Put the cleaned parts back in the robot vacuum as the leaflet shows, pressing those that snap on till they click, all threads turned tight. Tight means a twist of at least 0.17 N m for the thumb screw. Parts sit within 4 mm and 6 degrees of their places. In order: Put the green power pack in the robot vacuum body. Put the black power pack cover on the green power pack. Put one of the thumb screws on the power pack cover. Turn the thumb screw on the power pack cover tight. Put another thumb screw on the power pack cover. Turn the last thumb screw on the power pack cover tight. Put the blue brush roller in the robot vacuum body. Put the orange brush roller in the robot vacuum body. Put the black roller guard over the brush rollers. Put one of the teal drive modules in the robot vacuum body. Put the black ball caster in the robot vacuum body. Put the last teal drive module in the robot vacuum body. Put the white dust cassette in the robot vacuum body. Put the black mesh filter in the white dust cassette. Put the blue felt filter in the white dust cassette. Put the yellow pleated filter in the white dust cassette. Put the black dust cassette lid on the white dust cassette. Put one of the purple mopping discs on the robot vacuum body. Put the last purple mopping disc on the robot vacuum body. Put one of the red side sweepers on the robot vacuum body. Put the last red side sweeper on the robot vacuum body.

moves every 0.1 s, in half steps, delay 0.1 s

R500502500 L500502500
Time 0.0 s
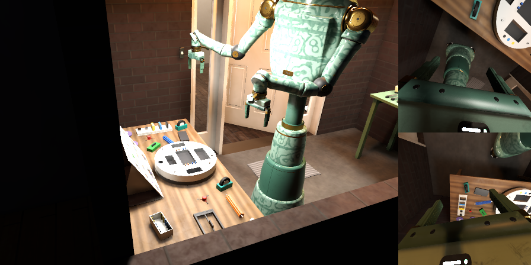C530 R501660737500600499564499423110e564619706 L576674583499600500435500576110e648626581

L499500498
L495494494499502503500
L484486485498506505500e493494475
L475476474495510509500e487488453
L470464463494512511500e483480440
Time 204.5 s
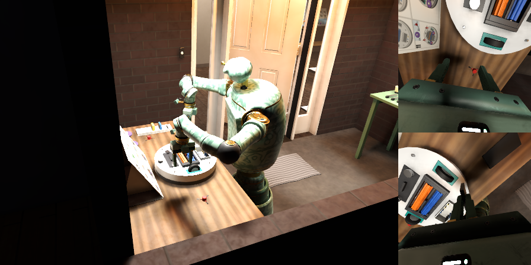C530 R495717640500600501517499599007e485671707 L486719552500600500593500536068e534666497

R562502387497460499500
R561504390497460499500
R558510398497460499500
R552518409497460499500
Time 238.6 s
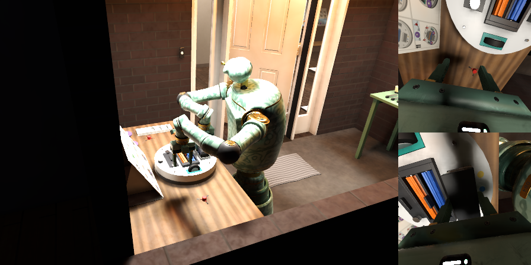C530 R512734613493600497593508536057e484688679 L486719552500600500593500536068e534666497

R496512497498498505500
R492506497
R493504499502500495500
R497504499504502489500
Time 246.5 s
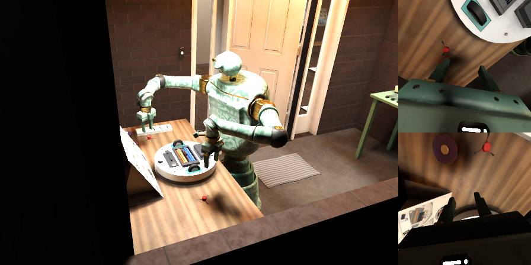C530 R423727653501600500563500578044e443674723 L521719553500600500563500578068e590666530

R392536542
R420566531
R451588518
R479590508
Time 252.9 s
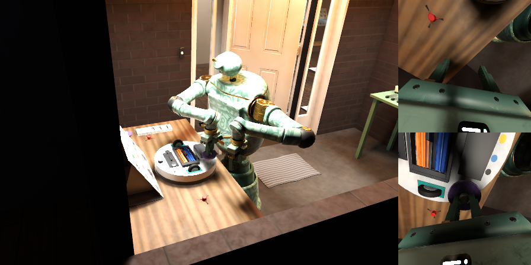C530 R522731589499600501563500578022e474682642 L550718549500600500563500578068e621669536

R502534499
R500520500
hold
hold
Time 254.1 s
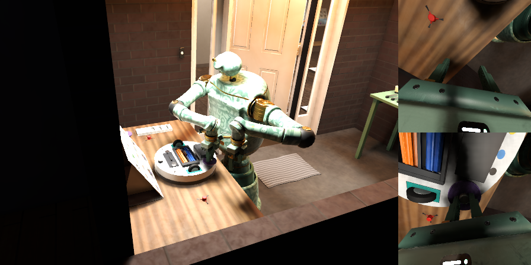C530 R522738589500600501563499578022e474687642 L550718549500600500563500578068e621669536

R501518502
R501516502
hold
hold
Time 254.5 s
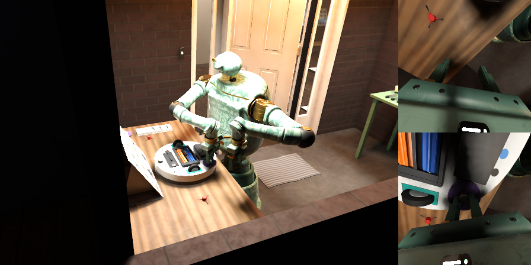C530 R522740589500600501563499578022e474688643 L550718549500600500563500578068e621669536

R500512500
R498518501
R498524501
R498528501
hold
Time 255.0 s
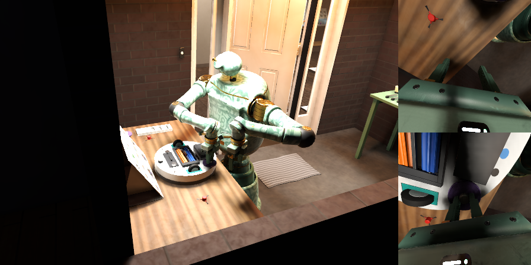C530 R522741589500600501563499578022e474688643 L550718549500600500563500578068e621669536

R498524501 L499504498
R498512501
R498500501
R498498501
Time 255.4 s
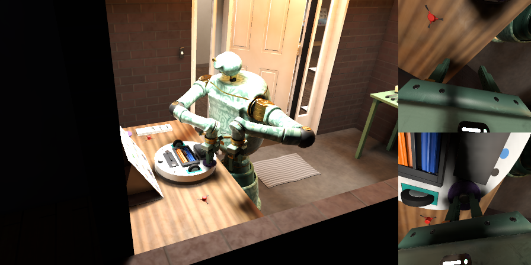C530 R522741589500600501563499578022e474688643 L550719549500600500563500578068e621669536

hold
hold
hold
R498498501500500500516
hold
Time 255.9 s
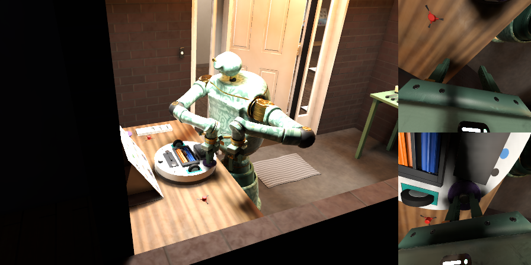C530 R522741589500600501563499578022e474688643 L550719549500600500563500578068e621669536

hold
hold
hold
hold
R501476502500500500506
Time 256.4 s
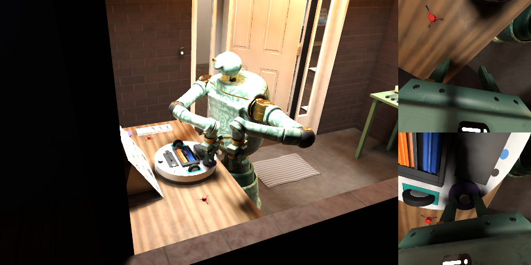C530 R522740589500600501563499578038e474688643 L550719549500600500563500578068e621669536

R498450505
R476440520
R450442539
R424462560e431482561
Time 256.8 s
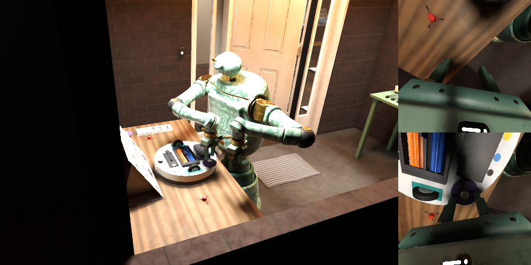C530 R519730592500600501563499578044e468680646 L550719549500600500563500578068e621669536

R409486574
R402500579
R400504580
R400504580
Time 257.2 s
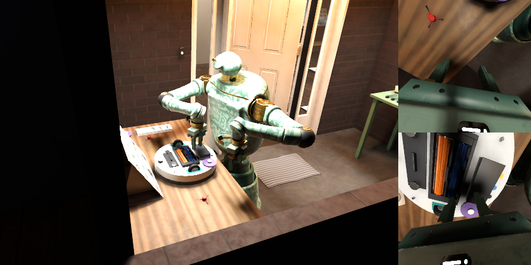C530 R499726606501600500563500578044e452680665 L550719549500600500563500578068e621669536

R400504580
R401506582501500502500
R399506582
R400504580
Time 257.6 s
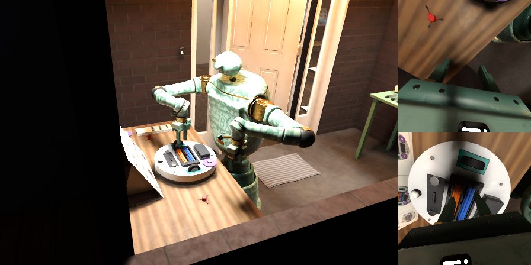C530 R478726623500600500563500578044e442679690 L550719549500600500563500578068e621669536

R400504580
R400504580
R400504580
R400504580
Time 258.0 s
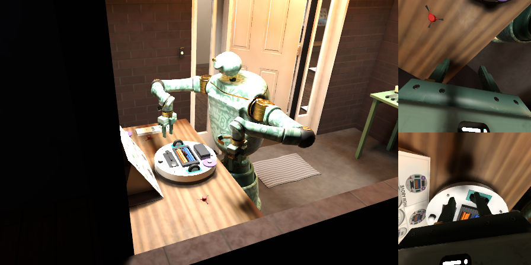C530 R456727639500600500563500578044e441676713 L550719549500600500563500578068e621669536

R400504580
R402504579
R400504580
R400504580
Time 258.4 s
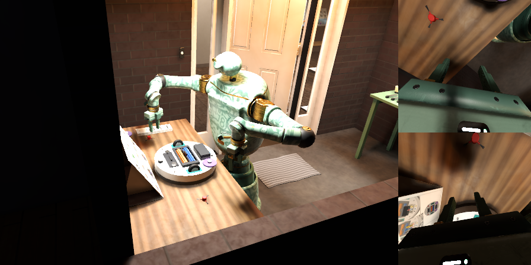C530 R435727656501600500563500578044e445674730 L550719549500600500563500578068e621669536

R402504579
R402502579
R400502580
R400504580
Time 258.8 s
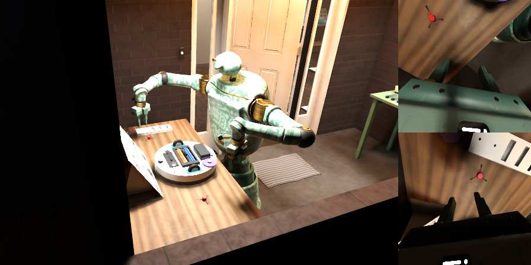C530 R413727672501600499563500578044e447673737 L550719549500600500563500578068e621669536

R402508579
R407524575
R414544567
R438572547
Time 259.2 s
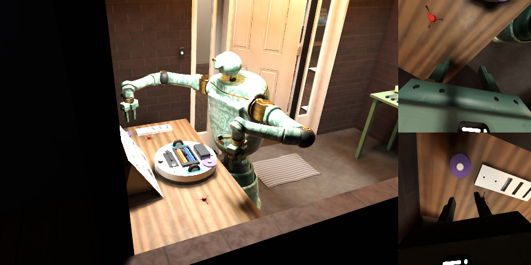C530 R393730688501600499563500578044e447674735 L550719549500600500563500578068e621669536

R465590525
R485586511
R497572504
R500554500
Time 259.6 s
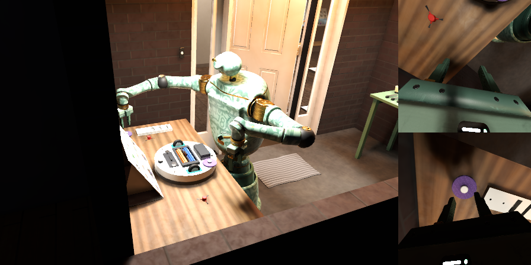C530 R386747694501600499563500578044e446681732 L550719549500600500563500578068e621669536

R501536497
R501520497
R500508500
hold
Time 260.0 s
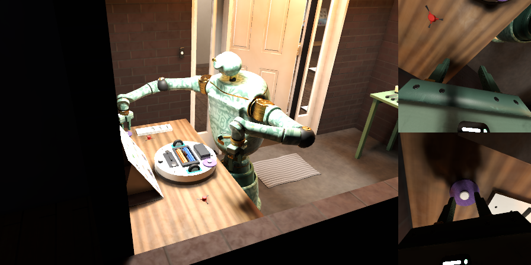C530 R386754693500600500563500578044e446683731 L550719549500600500563500578068e621669536

hold
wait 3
R502512499
R502520499
R502522499
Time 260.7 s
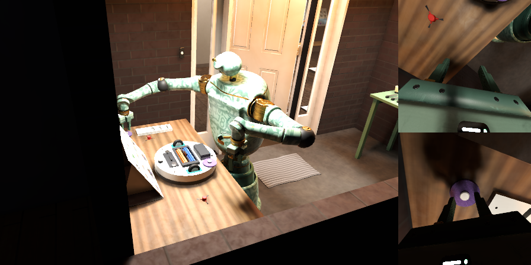C530 R386755693500600500563500578044e446684730 L550719549500600500563500578068e621669536

R500520500
hold
hold
hold
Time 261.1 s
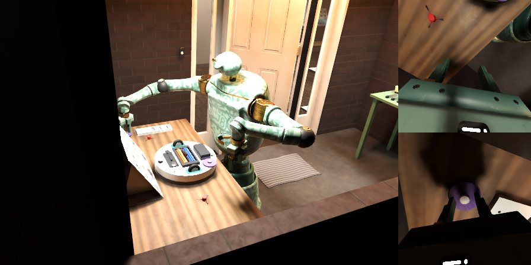C530 R386758693500600500563500578044e446685730 L550719549500600500563500578068e621669536

hold
R503502501500500500460
R503502501500500500460
R500502500500500500460
R500502500500500500490
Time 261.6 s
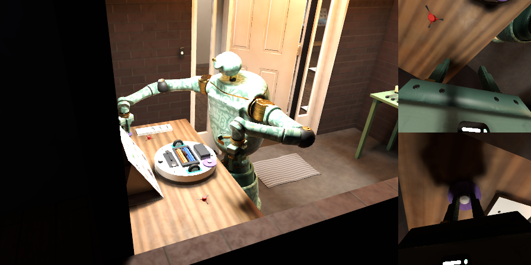C530 R386758693500600500563500578023e446685730 L550719549500600500563500578068e621669536

R500502500500500500490
R500502500500500500490
hold
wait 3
R501488502
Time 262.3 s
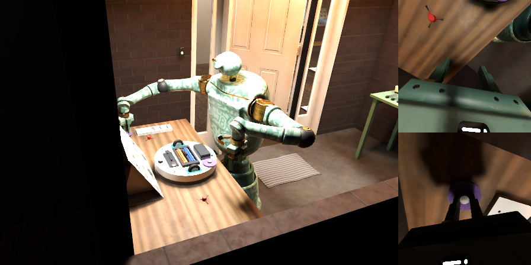C530 R386758693500600500563500578023e446685730 L550719549500600500563500578068e621669536

R501470502
R500452500
R500438500500496500500
R502420499500480500500
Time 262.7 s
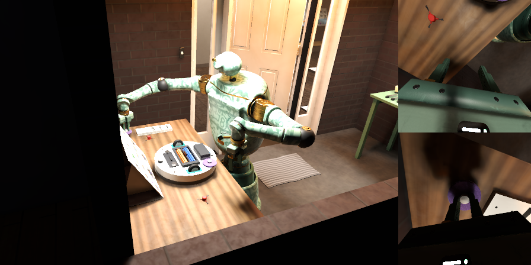C530 R386750693500600500563500578023e446681732 L550719549500600500563500578068e621669536

R508408498500466500500
R528404489502456499500
R554410475502450499500
R582438459499448498500
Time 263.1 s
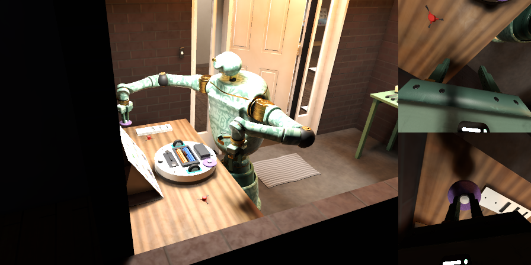C530 R390730691499600500540500592023e448672737 L550719549500600500563500578068e621669536

R603470452499448498500
R614490447501448497500e515488526
R617498443501448497500
R617500443499448498500
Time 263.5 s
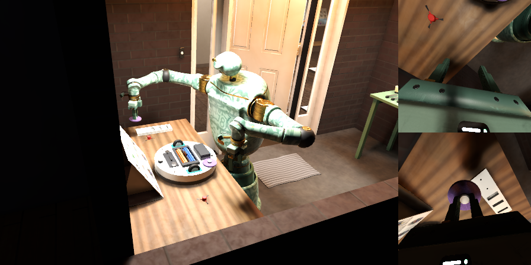C530 R412724681499600500502500600023e450670743 L550719549500600500563500578068e621669536

R617502443499446498500
R617502443499446498500
R617502443500448496500
R620502444500448496500
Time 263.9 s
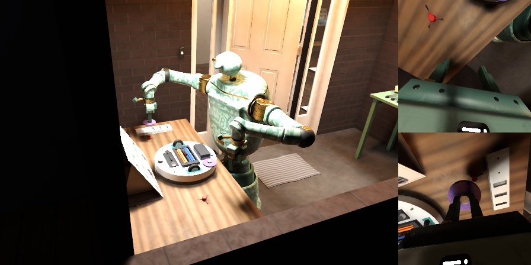C530 R436723670499600500464499593023e449670740 L550719549500600500563500578068e621669536

R618502445499448498500
R617502443499448498500
R619502442499446498500e472492416
R619500442499446498500
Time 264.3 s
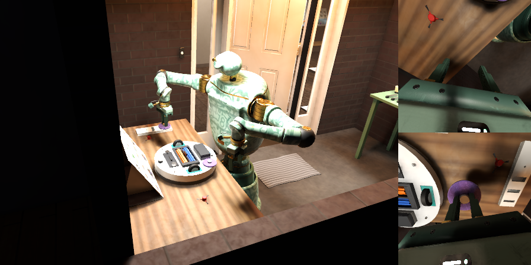C530 R461723658499600500431499573023e443669726 L550719549500600500563500578068e621669536

R617500443499448498500
R620502444499448498500
R618504445499448498500
R612512447498446496500
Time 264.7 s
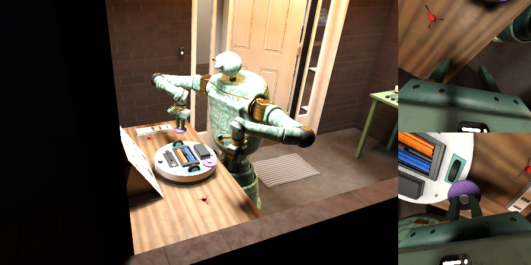C530 R485723647499600500409499541023e441669699 L550719549500600500563500578068e621669536

R598524454500448496500
R568542470501460497500
R535554486499474498500
R515550495497486499500
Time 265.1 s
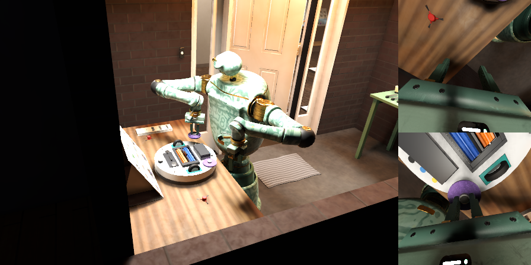C530 R502729639499600501400499510023e444673681 L550719549500600500563500578068e621669536

R505536497
R502520499
hold
hold
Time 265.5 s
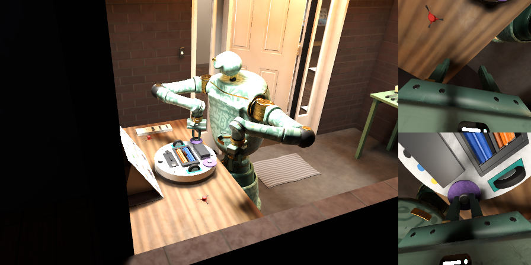C530 R503735638500600500400500506023e445676681 L550719549500600500563500578068e621669536

hold
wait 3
R498510501
R495520503502500499500
R497522504
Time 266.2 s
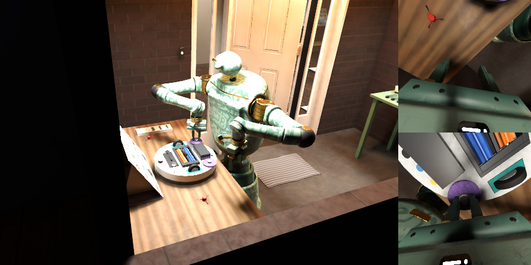C530 R503737638500600500400500506023e445677681 L550719549500600500563500578068e621669536

R499520503
R500516500
R500514500
hold
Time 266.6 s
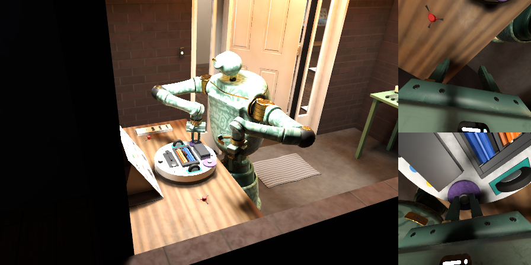C530 R503740639500600501400500506023e445679681 L550719549500600500563500578068e621669536

hold
R501512502
R501518502
R501524502
R500526500
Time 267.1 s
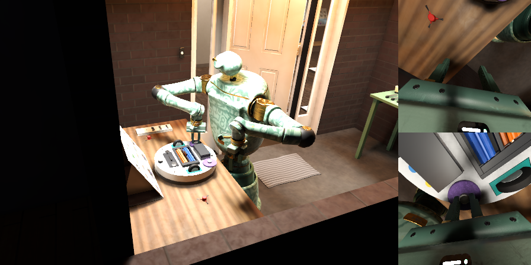C530 R503741639500600500400500506023e445679681 L550719549500600500563500578068e621669536

hold
R500524500
R500512500
R500500500
R500498500
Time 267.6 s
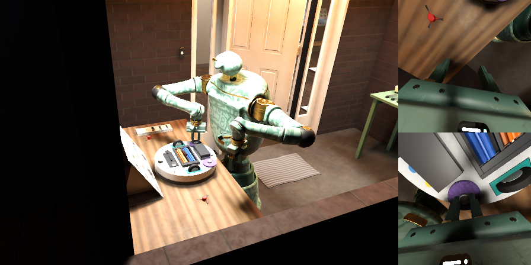C530 R503741639500600500400500506023e445679681 L550719549500600500563500578068e621669536

hold
R500496500
hold
R500496500500500500515
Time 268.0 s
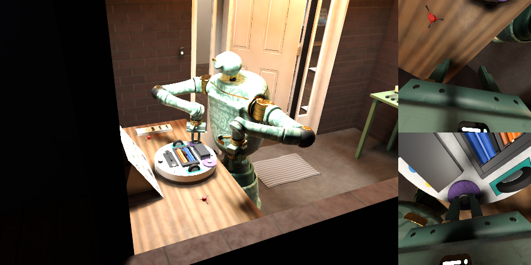C530 R503741639500600501400500506023e445679681 L550719549500600500563500578068e621669536

hold
hold
R501502502
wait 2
R501486502 L481514493500492500476
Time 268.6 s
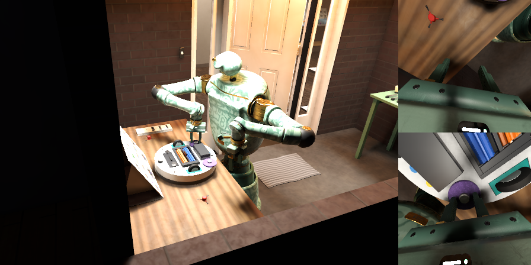C530 R503740639500600501400500506038e445678681 L550719549500600500563500578068e621669536

R501466502 L460530486500482500500
R492446502500496500500 L439546478500470500500
R478438506500490500500 L423558472498462501500
R447446514500474500500 L410564467498458501500
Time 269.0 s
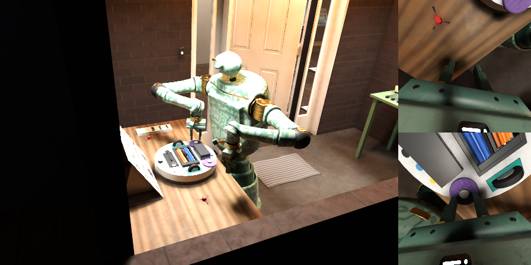C530 R501731639500600500400500504038e444671684 L540726545501600500550499587044e609670532

R414460525500456500500 L406568464498458501500
R396474529500442500500 L411568466499458503500
R391484531500436500500 L420568471499458503500
R390488529501434502500 L439566478499460503500
